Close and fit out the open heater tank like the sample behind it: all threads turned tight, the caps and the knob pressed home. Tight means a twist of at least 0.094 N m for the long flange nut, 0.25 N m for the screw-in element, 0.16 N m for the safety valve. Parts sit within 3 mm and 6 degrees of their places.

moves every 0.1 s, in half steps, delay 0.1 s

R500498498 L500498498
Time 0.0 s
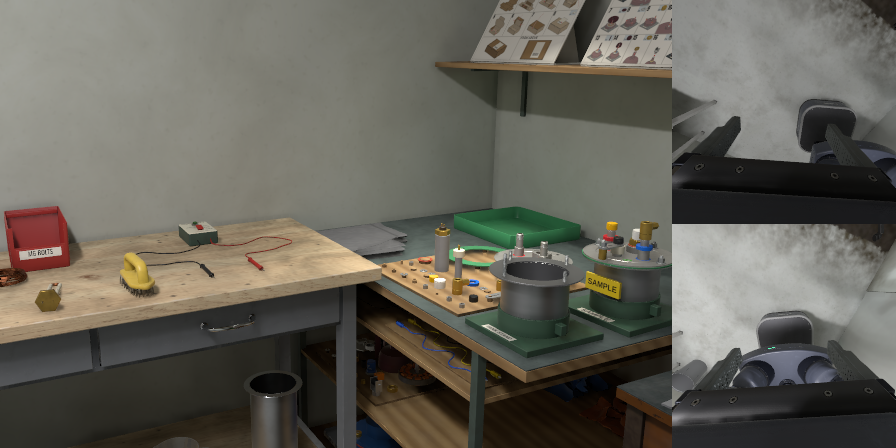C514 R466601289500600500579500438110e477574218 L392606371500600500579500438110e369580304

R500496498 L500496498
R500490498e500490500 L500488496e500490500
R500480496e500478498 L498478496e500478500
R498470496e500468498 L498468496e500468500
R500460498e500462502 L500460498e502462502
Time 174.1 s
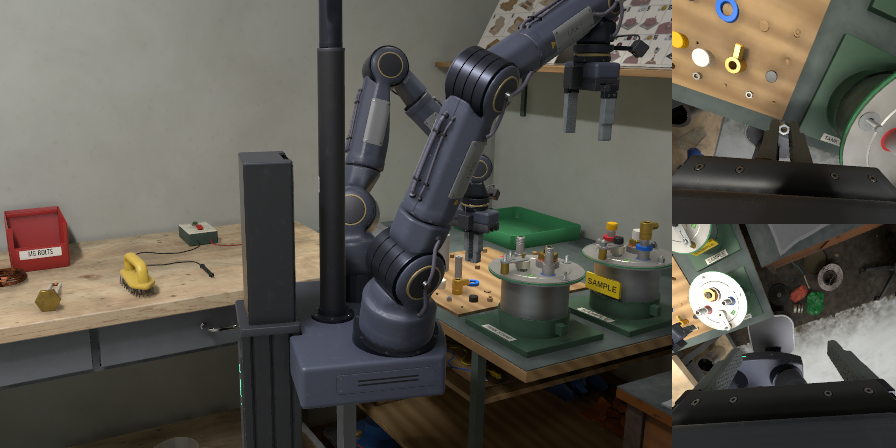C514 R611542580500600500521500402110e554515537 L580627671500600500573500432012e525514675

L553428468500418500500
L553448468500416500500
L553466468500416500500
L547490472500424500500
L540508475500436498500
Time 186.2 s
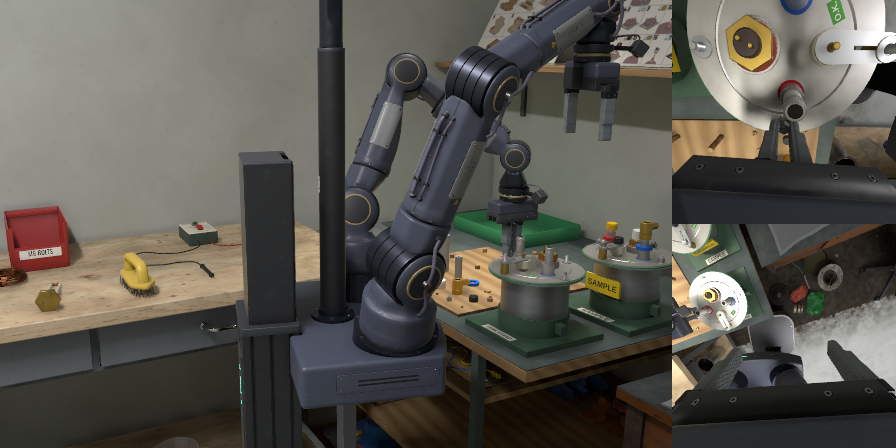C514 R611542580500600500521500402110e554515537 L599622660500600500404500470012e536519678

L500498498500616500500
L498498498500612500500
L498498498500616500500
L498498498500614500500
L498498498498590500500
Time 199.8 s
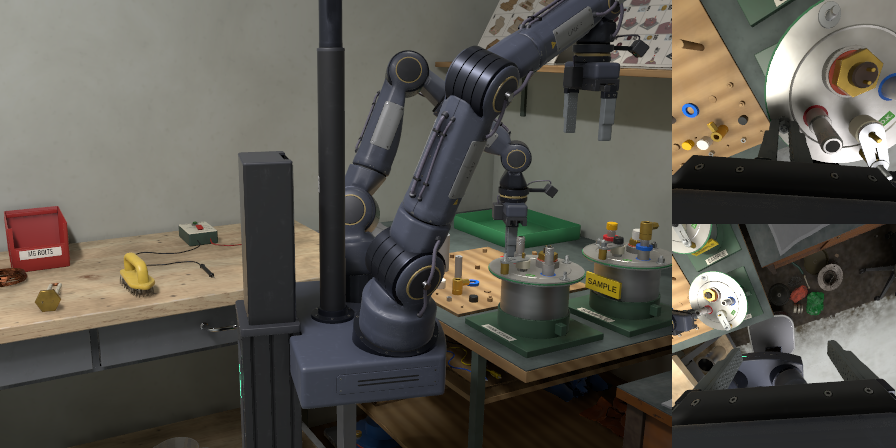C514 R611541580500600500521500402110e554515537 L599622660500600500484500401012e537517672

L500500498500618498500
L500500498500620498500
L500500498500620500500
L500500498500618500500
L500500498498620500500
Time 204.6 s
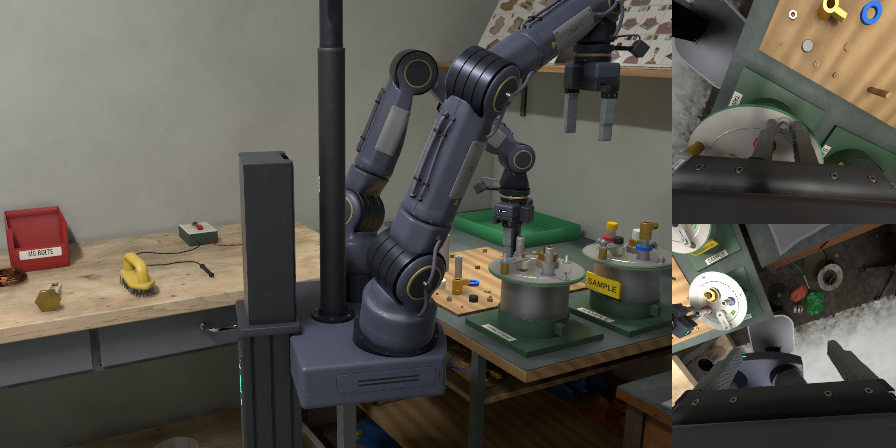C514 R611542580500600500521500402110e554515537 L599622660499600500558500582021e538515652

hold
hold
L498500500500500498479
hold
hold
L498498500
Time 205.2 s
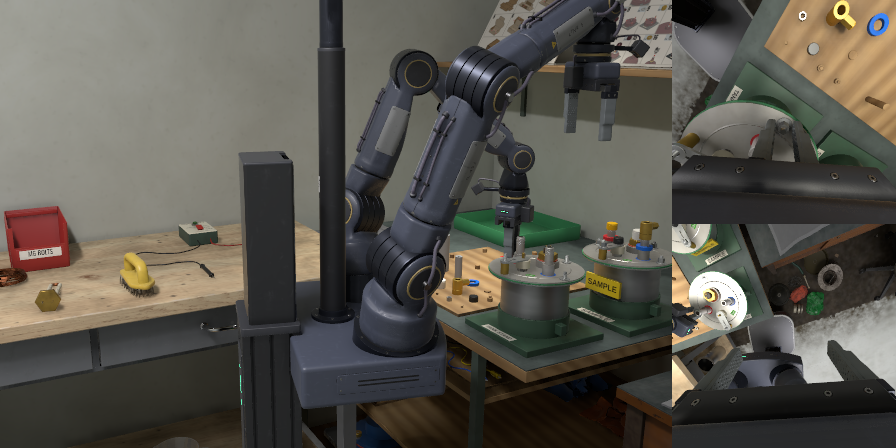C514 R611542580500600500521500402110e554515537 L599622660500600500554500584021e538515650

hold
hold
hold
hold
L498498500500526500500
L498498500500572500500
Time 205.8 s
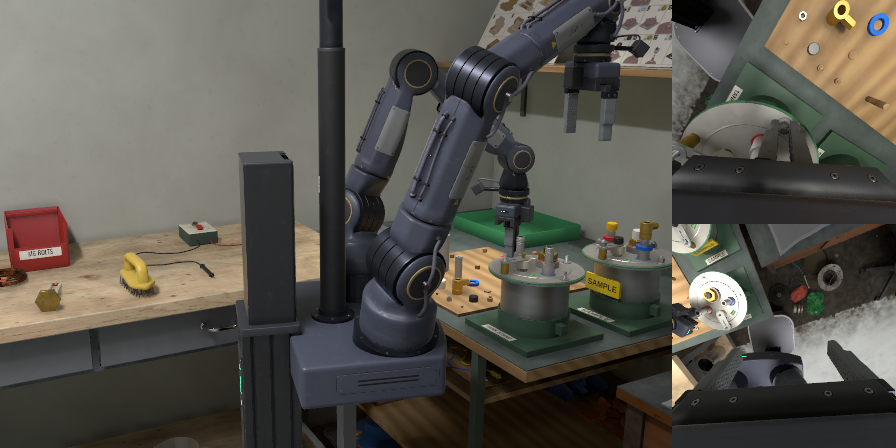C514 R611542580500600500521500402110e554515537 L599622660500600500554500584012e538515650

L498498500500606500500
L498498500500614500500
L498498500500618500500
L498498500500620500500
L500498500500618500500
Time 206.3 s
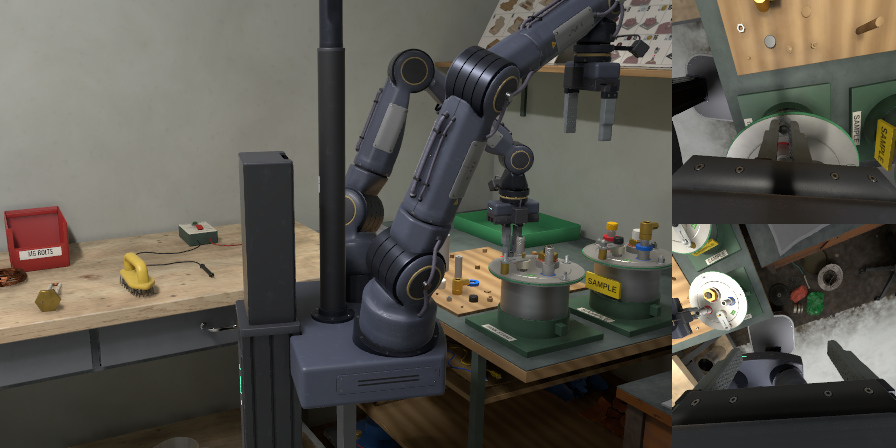C514 R611542580500600500521500402110e554515537 L599622660500600500599500513012e537515659

L500498500500616500500
L500498500500620500500
L500498500500618500500
L500498500500620500500
L500498500500618500500
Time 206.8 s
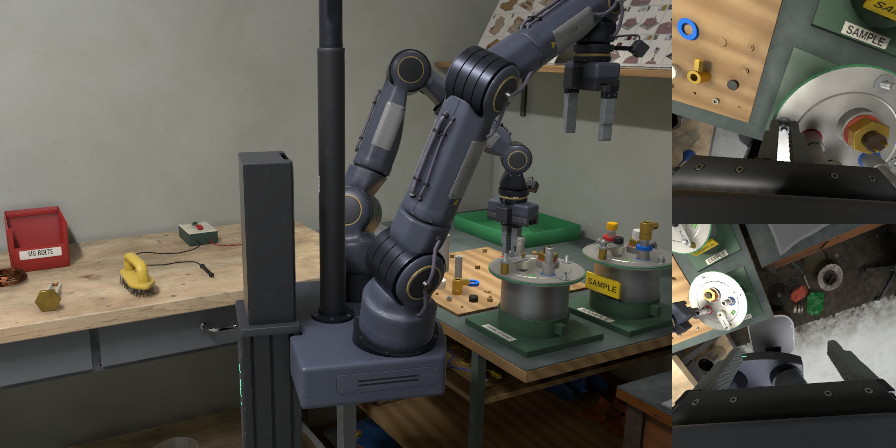C514 R611542580500600500521500402110e554515537 L599622660500600500558500419012e537516667

L500498500500618500500
L500498500500618500500
L500498500498620500500
L500498498498618500500
L500498498500618498500
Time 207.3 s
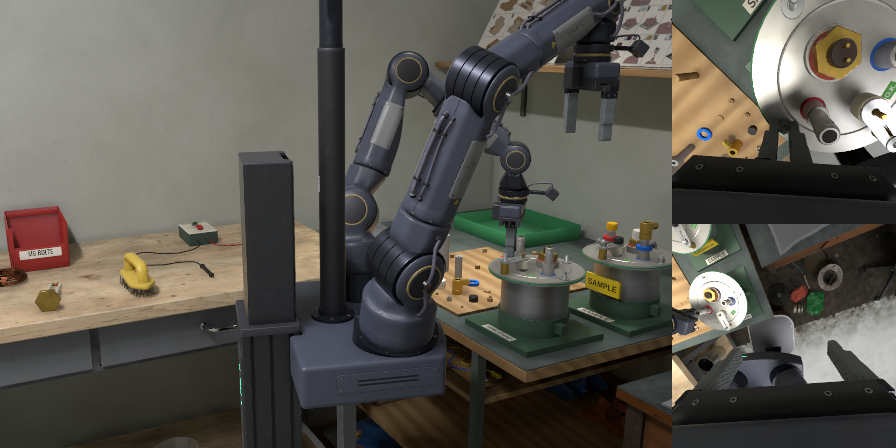C514 R611542580500600500521500402110e554515537 L599622660500600500456500410012e537518674

L500498498500618498500
L500498498500620500500
L500498498500620500500
L500498498498618500500
L500498498498620500500
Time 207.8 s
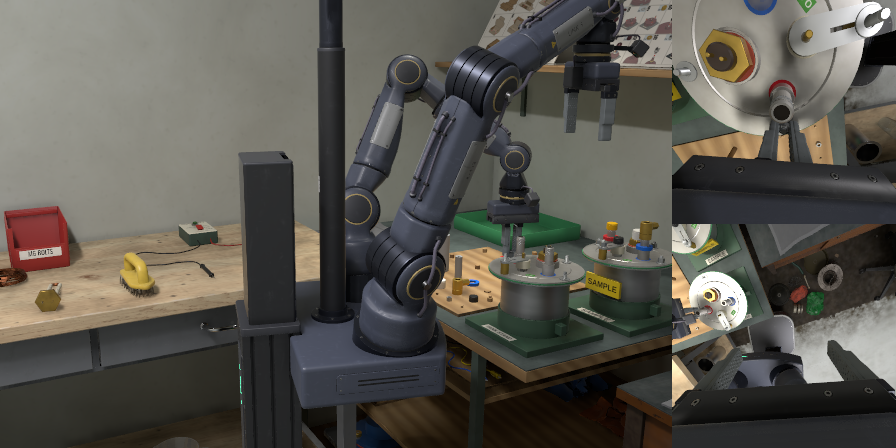C514 R611542580500600500521500402110e554515537 L599623660500600500400500495012e537520680

L498498498500604498500
L498498498500576498500
L498498498500556500500
L498498498500550500500
L498498498500548500500
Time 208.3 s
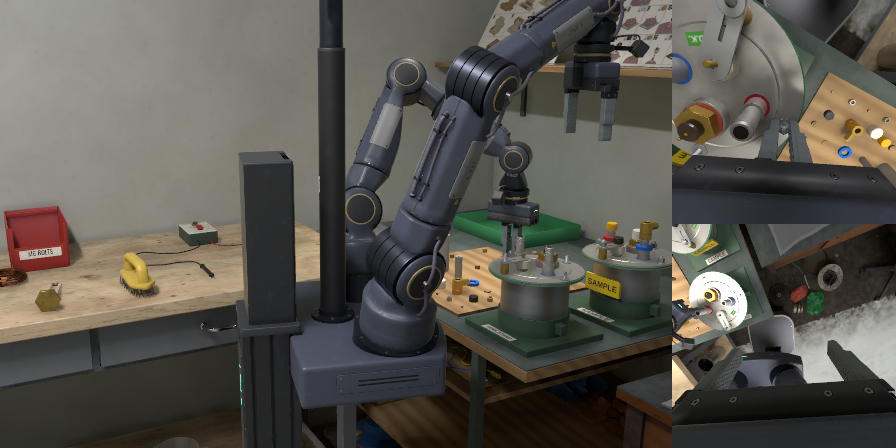C514 R611542580500600500521500402110e554515537 L599623660500600500428500569012e537522685

L498498498500548500500
L498498498500540500500
hold
hold
hold
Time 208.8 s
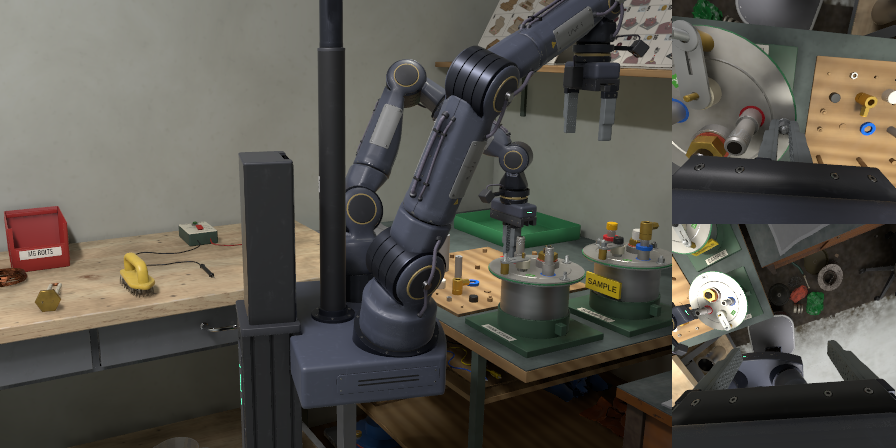C514 R611542580500600500521500402110e554515537 L599623660500600500455500589013e537523686

L498498500500502500513
hold
hold
hold
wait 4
L496480500500496500500
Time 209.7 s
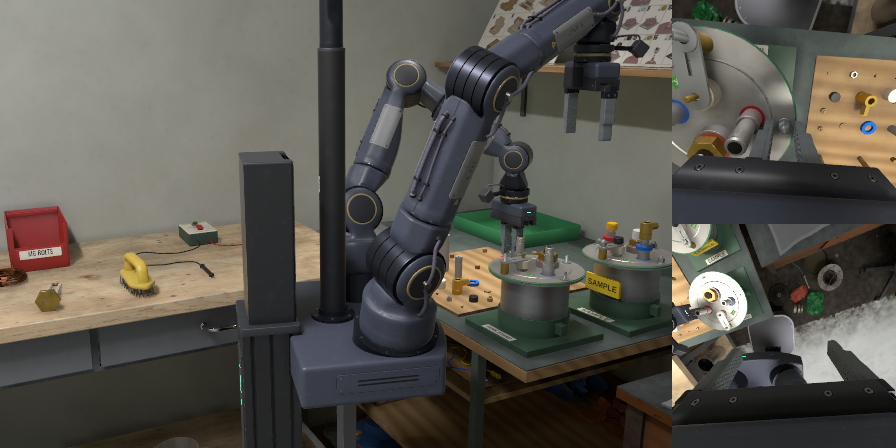C514 R611542580500600500521500402110e554515537 L599622660500600500456500590026e537523686

L492462503500488500500
L481452514500466500500
L468456525500442500500
L459480533500424500500
L453504536500414500500
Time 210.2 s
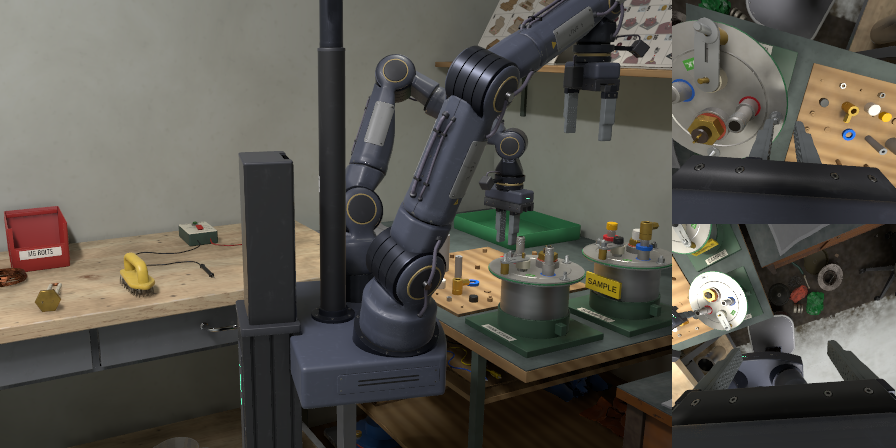C514 R611542580500600500521500402110e554515537 L596614663500600500437500577026e529520685

L453522538500410500500
L453532538500410500500
L455542538500412500500
L453548538500412500500
L453556538500412500500
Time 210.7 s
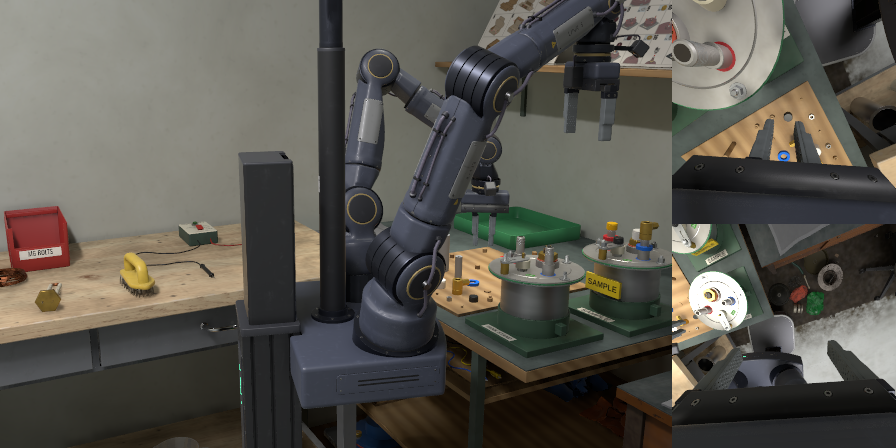C514 R611542580500600500521500402110e554515537 L585619672500600500401500515026e520517684

L453566538500410500500
L453576536500410500500
L453584536502412500500
L461588531502428500500
L470586524500444500500
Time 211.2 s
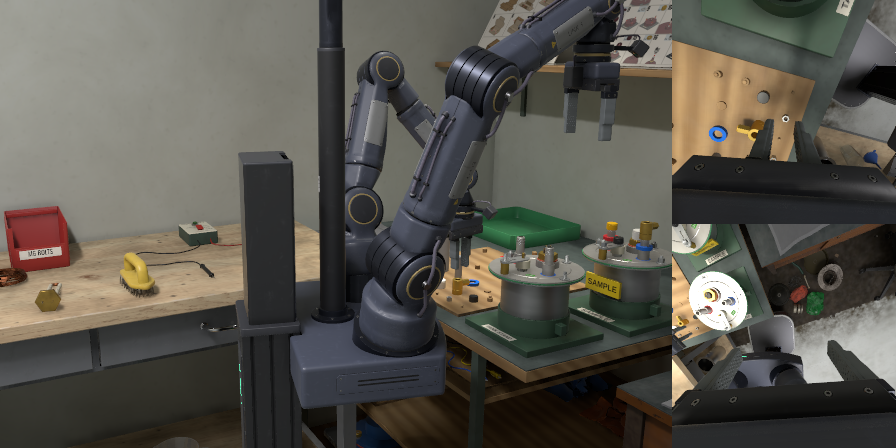C514 R611542580500600500521500402110e554515537 L572639683500600500426500433026e524518686

L483564513500468500500
L492542505500486500500
L496520500
hold
hold
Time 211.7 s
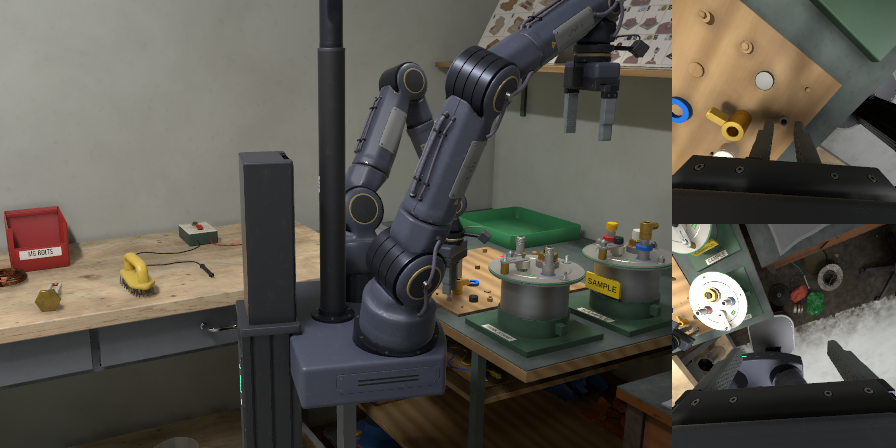C514 R611542580500600500521500402110e554515537 L568654687500600500448500415026e536524689

hold
hold
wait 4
L500514498500498500500
L500528500
L500528500
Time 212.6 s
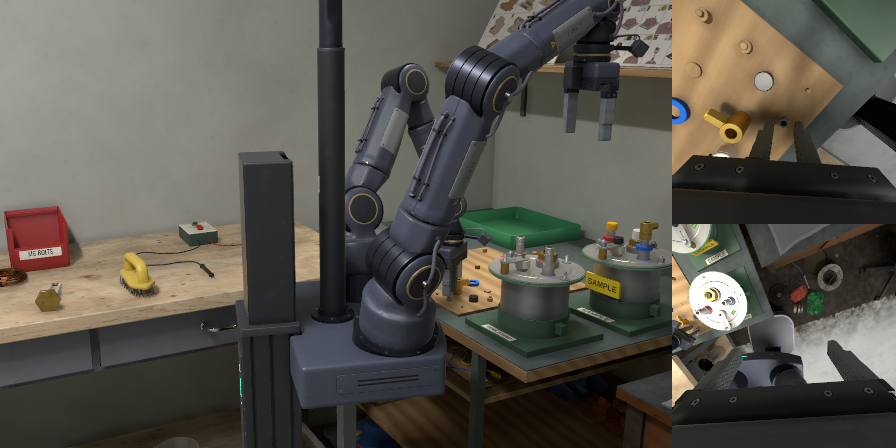C514 R611541580500600500521500402110e554515537 L568656687500600500448500415026e537524689

L498518500
hold
hold
hold
L498500498500500500475
hold
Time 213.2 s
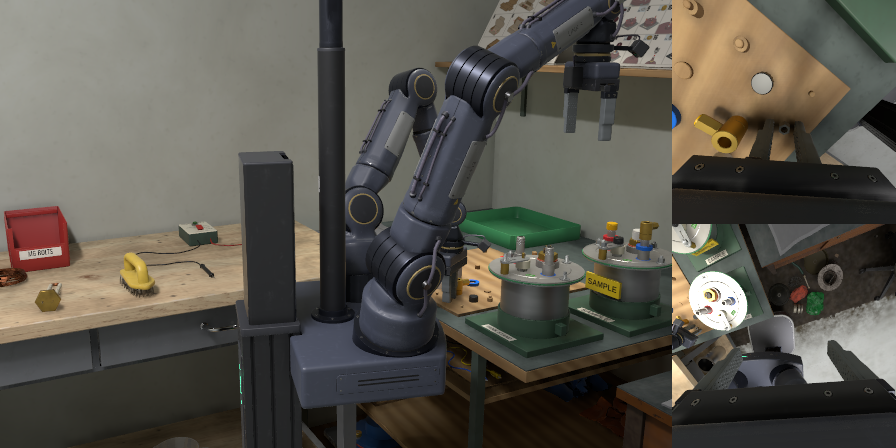C514 R611541580500600500521500402110e554515537 L568660687500600500448500415026e542527689

hold
hold
hold
hold
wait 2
L498480500
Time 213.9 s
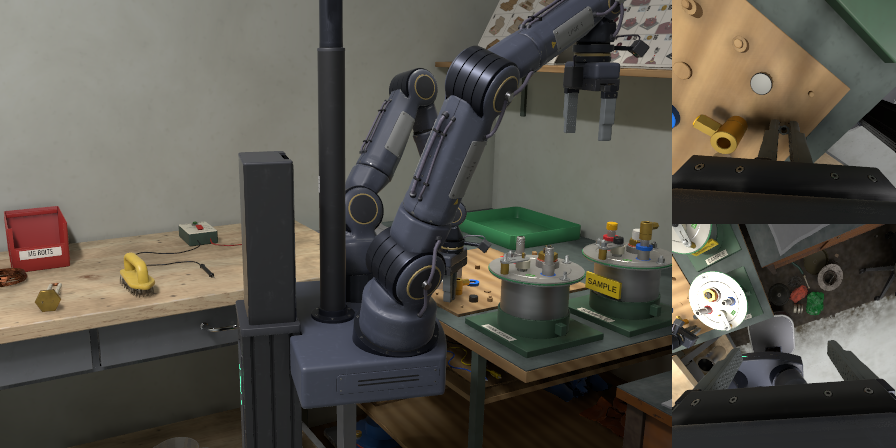C514 R611542580500600500521500402110e554515537 L568660687500600500448500415012e542527689

L502458498502498500500
L512430495502488500500
L529410488500478500500
L550402482498464500500
L564402473500452500500
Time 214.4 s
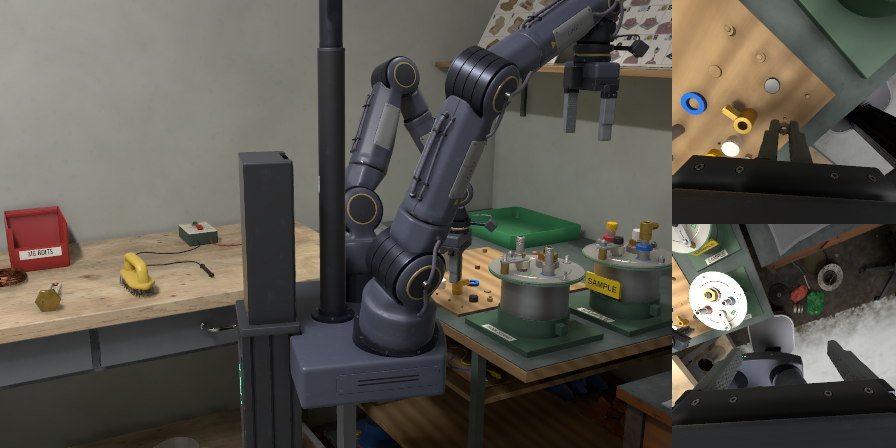C514 R611541580500600500521500402110e554515537 L571647686500600501455501411012e531521686

L571408466500444500500
L576412460500438500500
L576416454498432500500
L575420448500430500500
L573422440500426500500
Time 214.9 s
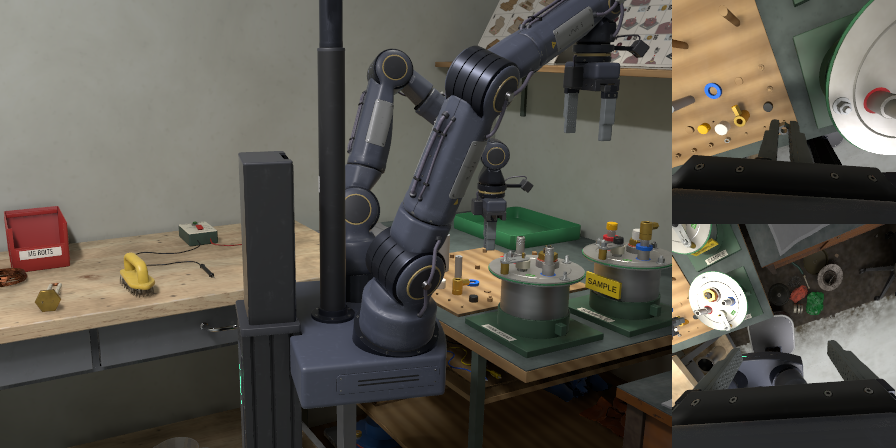C514 R611542580500600500521500402110e554515537 L592621676500600500512500401012e527516679

L570428432500422500500
L567434425500418500500
L563438417500414498500
L554448408500412498500
L545458401500412498500
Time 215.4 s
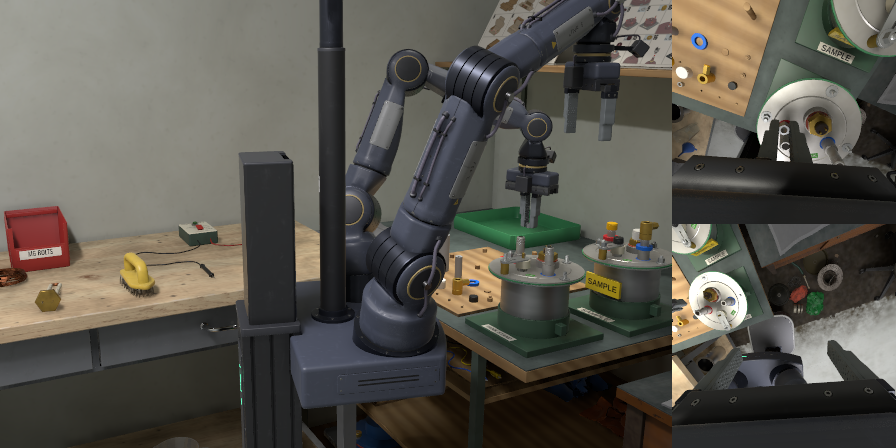C514 R611542580500600500521500402110e554515537 L610603656500600500575500434012e537516669

L537472395500412500500
L529490392498414500500
L521518391498418498500
L512546401500428498500
L506568430500448500500
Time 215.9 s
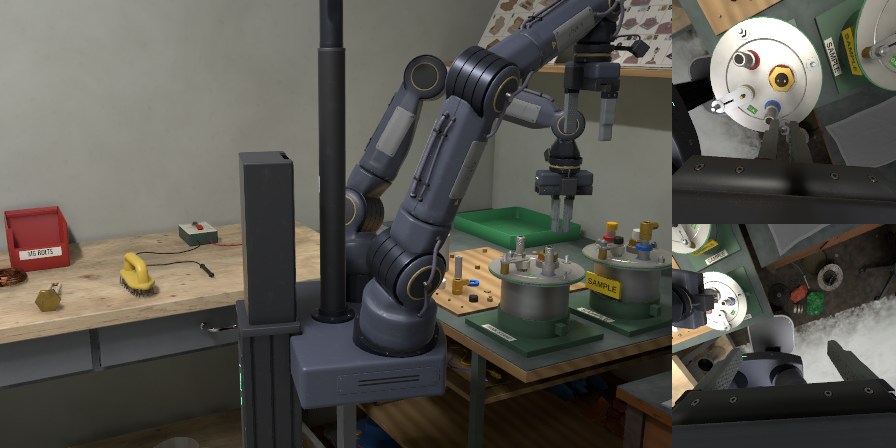C514 R611542580500600500521500402110e554515537 L619601628500600500600500505012e546518652

L502576458498470500500
L499564484498486498500
L498544496500494498500
L496520500
hold
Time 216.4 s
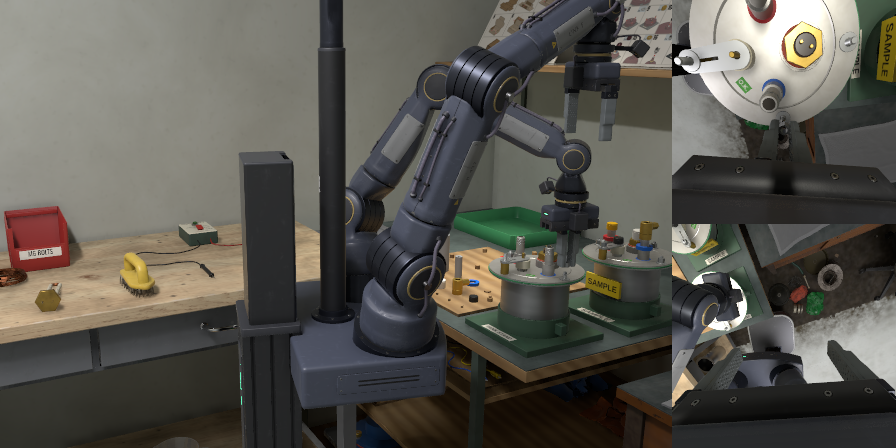C514 R611542580500600500521500402110e554515537 L619617620500600500597500526012e552523642

hold
L498498502
hold
hold
L498498502
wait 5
L496502502
L496506502
L496508502
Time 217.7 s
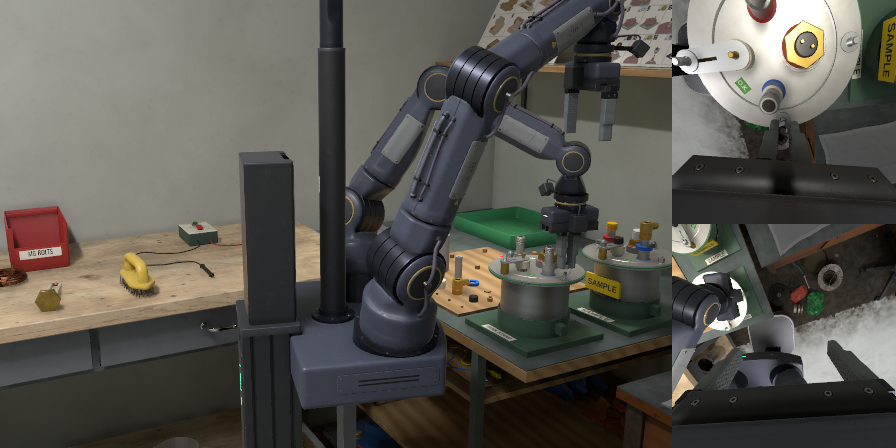C514 R611542580500600500521500402110e554515537 L619617620500600500597500525012e553523642

L498508500
L498508500
L498508500
L498510500
L498510500
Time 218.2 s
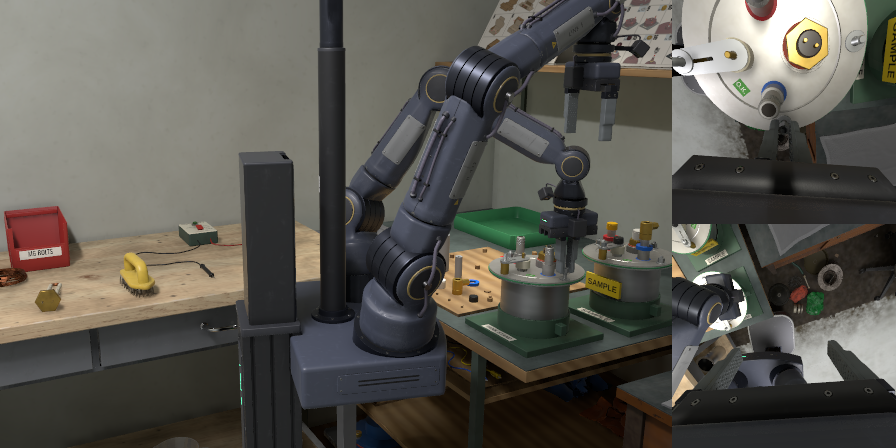C514 R611542580500600500521500402110e554515537 L619620620500600500597500525012e553523642

L498508502
L498506502
hold
hold
hold
L498504502500546500500
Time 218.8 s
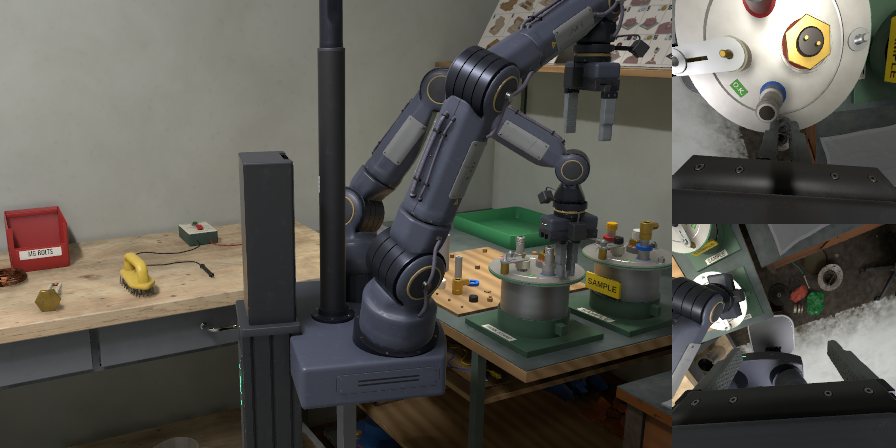C514 R611542580500600500521500402110e554514537 L619621620500600500597500525012e554524641

L498504502500592500500
L498504502500612500500
L498504502500614500500
L498502500500614500500
L498502500500616500500
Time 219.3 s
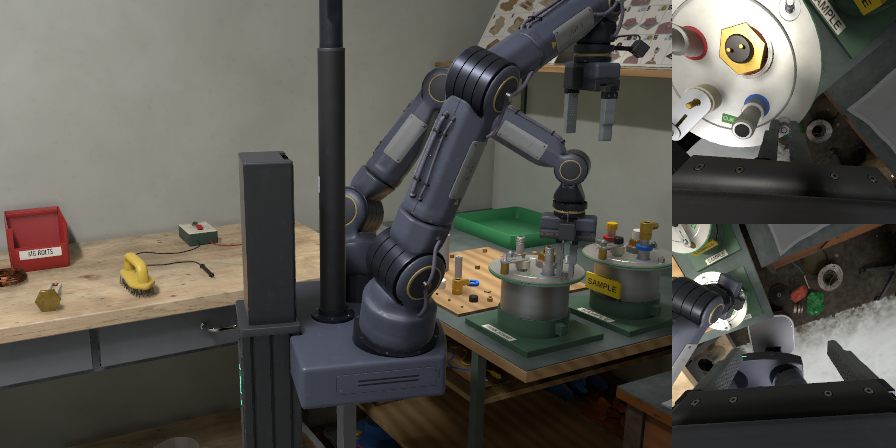C514 R611542580500600500521500402110e554515537 L619621620501600500589500455012e556525648

L498502500500616500500
L500502500500618500500
L500502500500618500500
L500502500500616500500
L498502498500616500500
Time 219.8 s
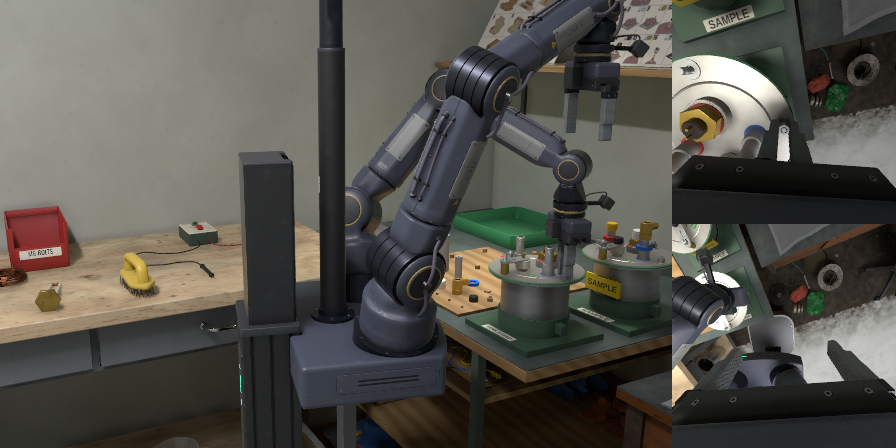C514 R611542580500600500521500402110e554515537 L619621620500600500506500400012e559527656

L498502498500614500500
L498502498500618500500
L498502498500618500500
L498502498500618500500
L498500498500614500500
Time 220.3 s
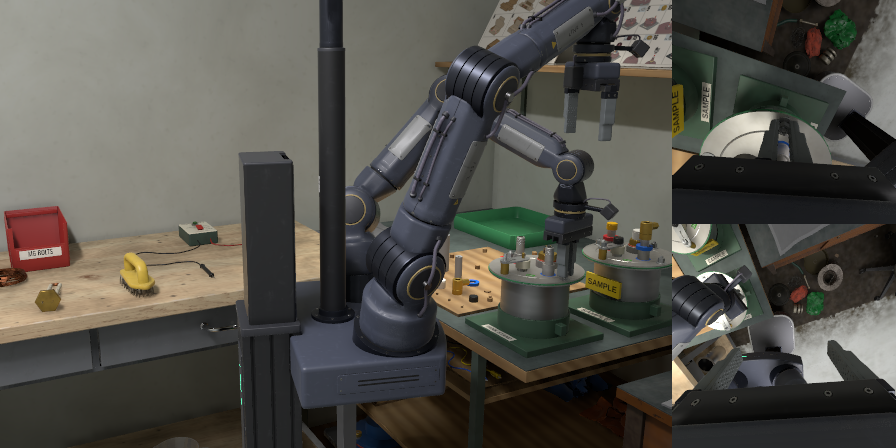C514 R611542580500600500521500402110e554515537 L619621620500600500417500445012e562531663

L498500498500616500500
L496500498498616500500
L496500498498618500500
L496500498500608500500
L496500498500570500500
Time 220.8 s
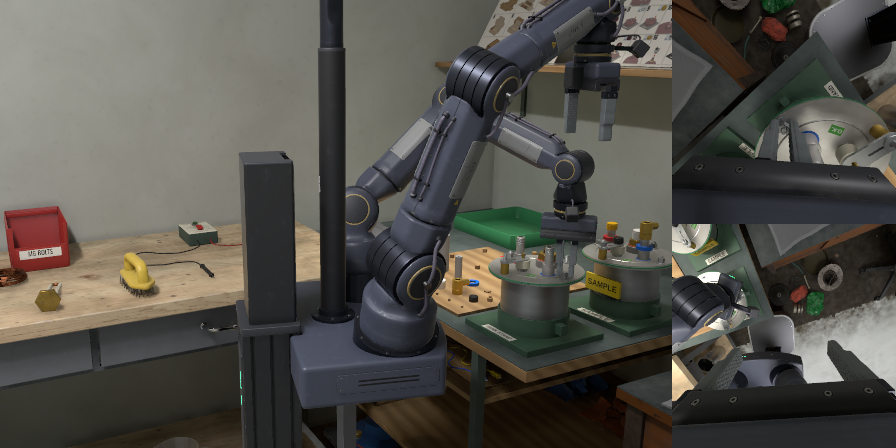C514 R611542580500600500521500402110e554515537 L619622620500600500410500543012e565535670

hold
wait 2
L496500498500500500510
L496500498500500500509
hold
hold
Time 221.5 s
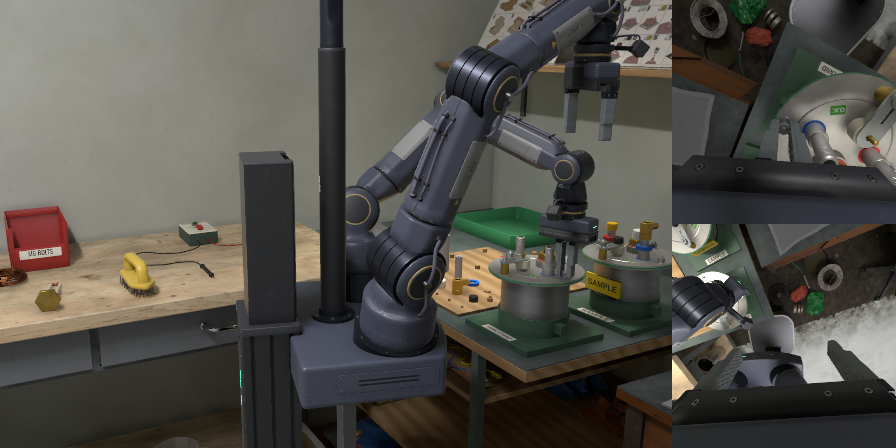C514 R611542580500600500521500402110e554515537 L619622620500600501427500568012e566537671

hold
hold
L498498500498476500500
L500498500498430500500e497494492
L500498502500396500500
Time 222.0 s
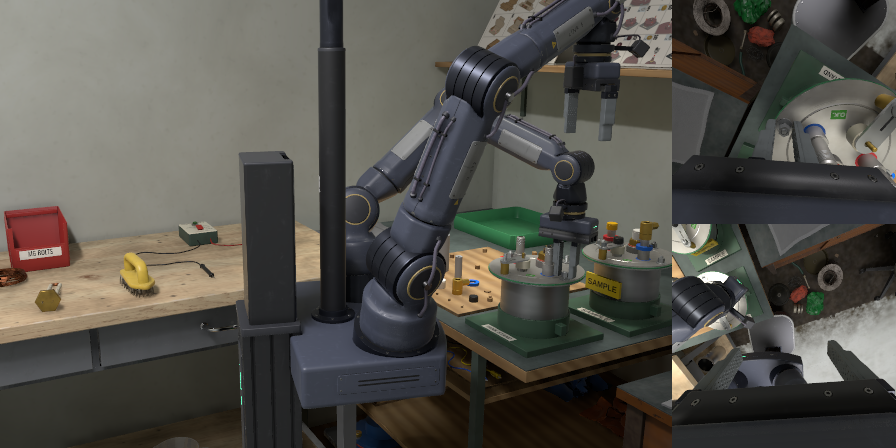C514 R611542580500600500521500402110e554515537 L619622620500600500419500559021e566537671

L498498502500386500500
L498498500500382500500
L498498500500386500500
L500498502500382500500
L498498502500382500500
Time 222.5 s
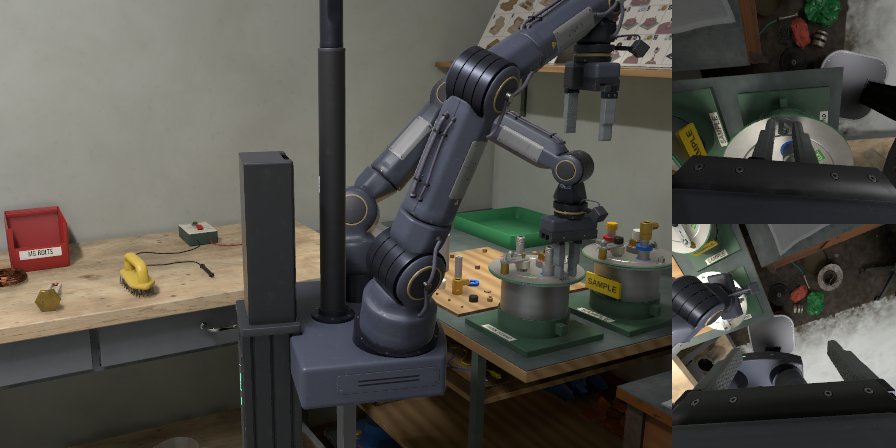C514 R611542580500600500521500402110e554515537 L619622620500600500408500460021e563532665

L498498502500384500500
L498498500500384500500
L498498502500386500500
L498498500500384500500
L496498500500384500500
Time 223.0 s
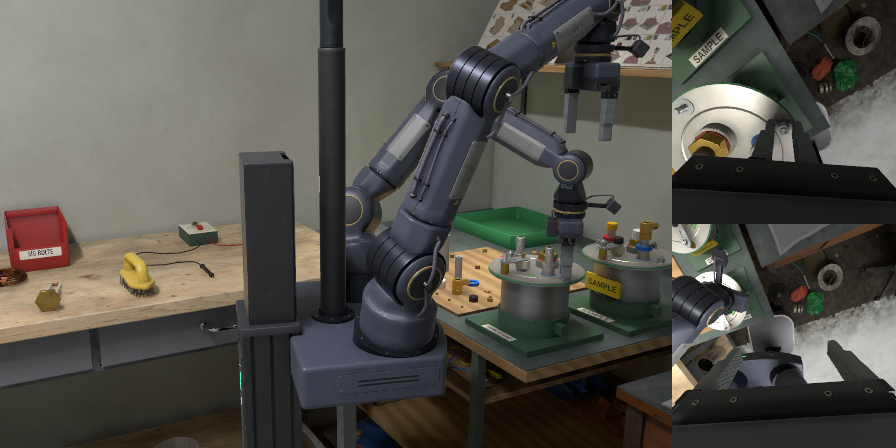C514 R611542580500600500521500402110e554515537 L619621620500600500490500401021e560528657

L496500500500384500500e492492475
L498500502500386500500
L498500502500386500500
L498498500500384500500
L498498500500384500500
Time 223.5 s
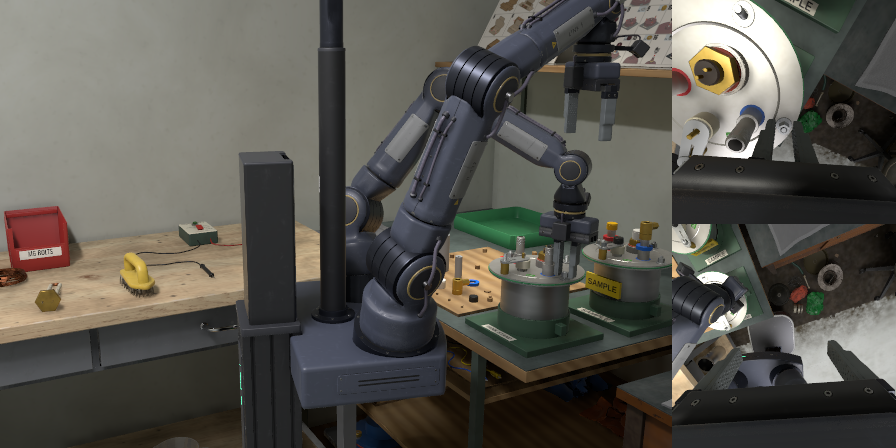C514 R611542580500600500521500402110e554515537 L619622620500600500581500442021e557525650

L498498502500384498500
L498498502500386498500
L498498500500384500500
L498498500500386500500
L498498500500384500500
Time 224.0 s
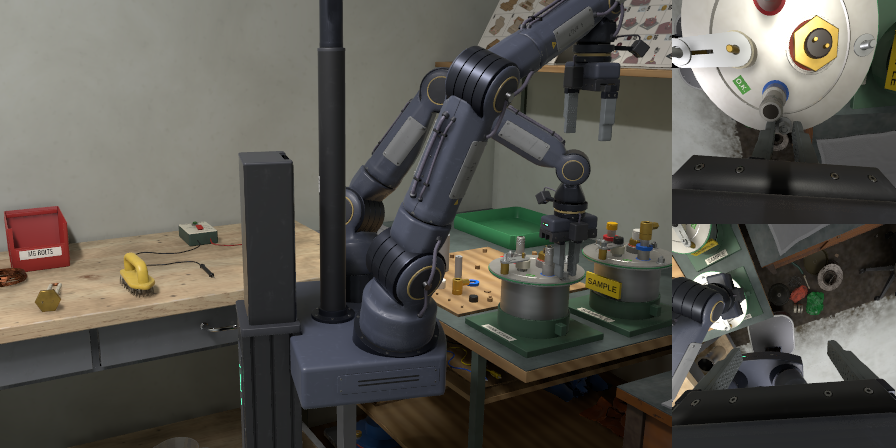C514 R611542580500600500521500402110e554515537 L619621620500600500591500542021e554524640

L496500502500386500500
L498500502500404500500e488506449
L498498502500442500500
L498498500500474500500e495506469
L498498502500484500500
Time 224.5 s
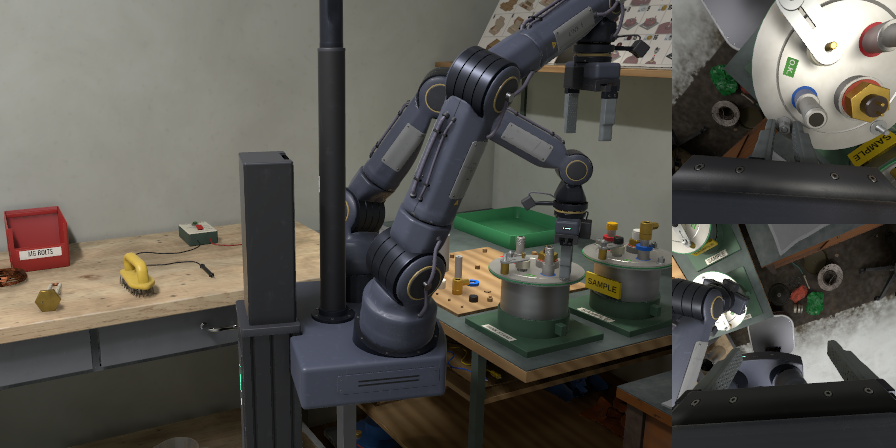C514 R611542580500600500521500402110e554515537 L619621620500600500535500594021e551525629

L498498500500486498500e496506478
L498500502500484498500
L496500500500488500500
L498498502
hold
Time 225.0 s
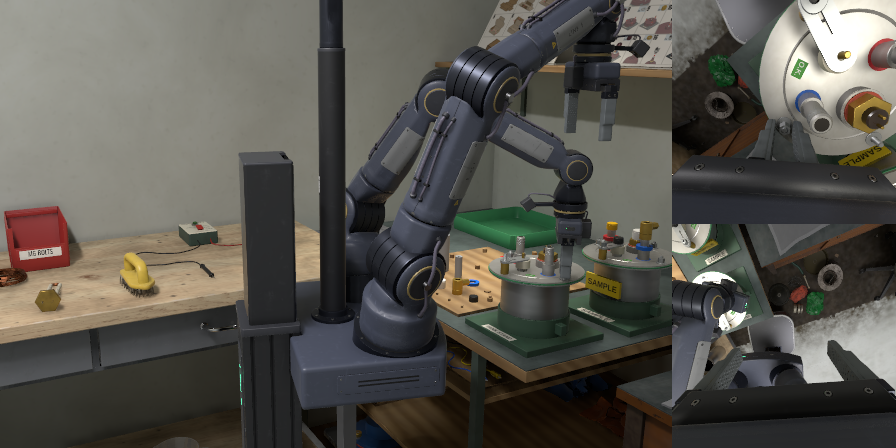C514 R611542580500600500521500402110e554515537 L619621620500600500523500597021e550526624

hold
hold
L498498500500500500479
hold
hold
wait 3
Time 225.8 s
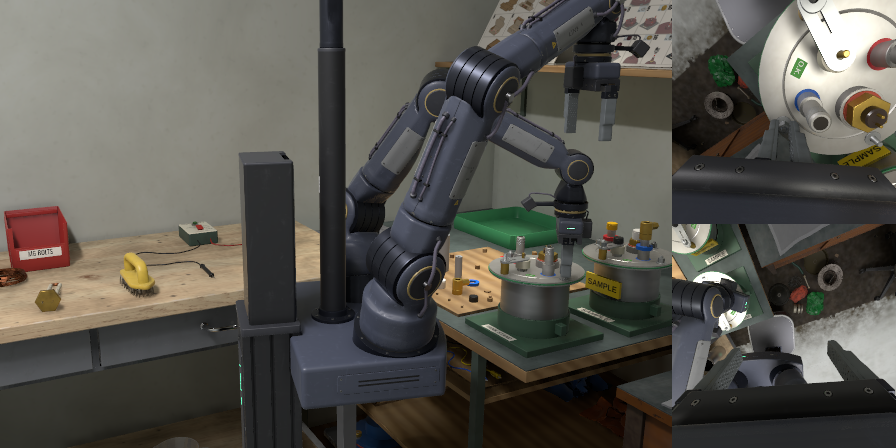C514 R611542580500600500521500402110e554515537 L619621620500600500523500597012e550526624

L496500500500524500500e499504486
L496500500500570500500
L496500500500602500500
L496500500500614500500
L496500500500616500500
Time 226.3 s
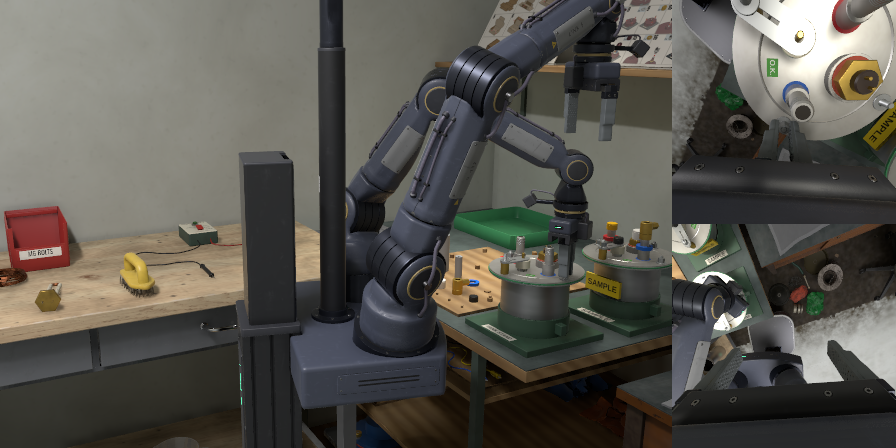C514 R611542580500600500521500402110e554514537 L619621620500600501569499573012e550525626

L496500500498616500500
L498500500498618500500
L498500500500614500500
L498500500500616500500
L498500500500612500500
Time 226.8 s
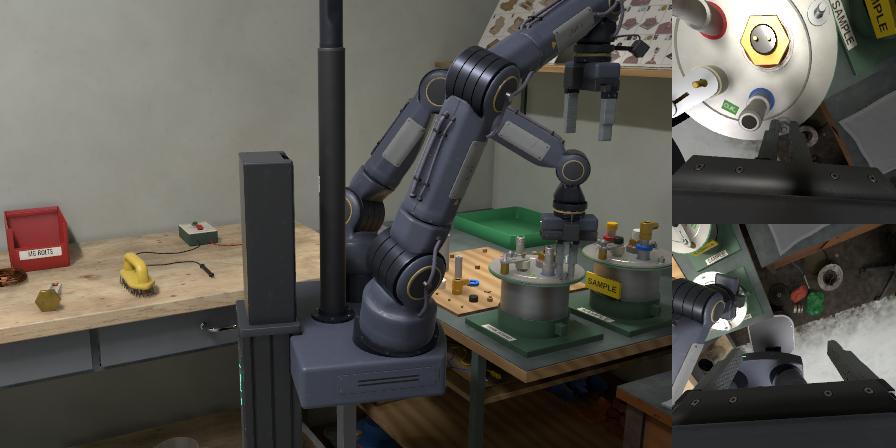C514 R611542580500600500521500402110e554514537 L619621620501600500599499486012e553524637

L498500500500614500500
L498500500500614500500
L498500500500616500500
L498500500500614500500
L498500500500616500500
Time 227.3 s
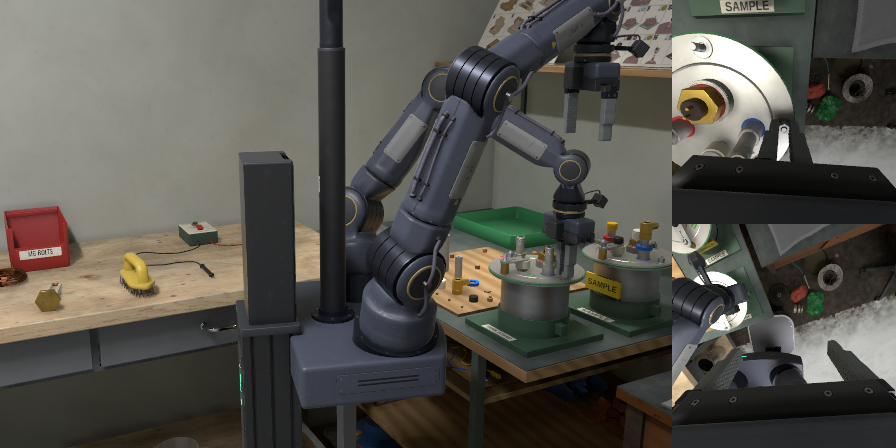C514 R611542580500600500521500402110e554515537 L619621620501600500529500404012e556525647

L498500500500616500500
L498500500500614500500
L498500500500614500500
L498500500500616500500
L498500500500612500500
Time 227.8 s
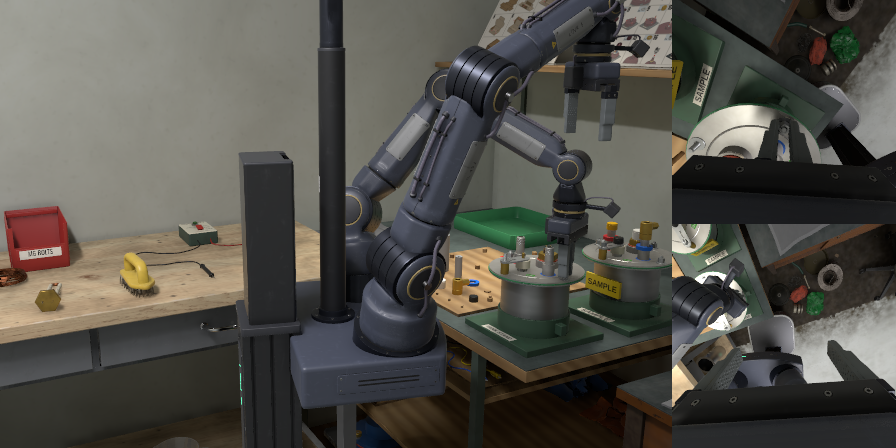C514 R611542580500600500521500402110e554515537 L619621620500600500431500428012e559527656

L498500498500612500500
L498500498500616500500
L498500498500616500500
L498500498500616500500
L498500498500614500500
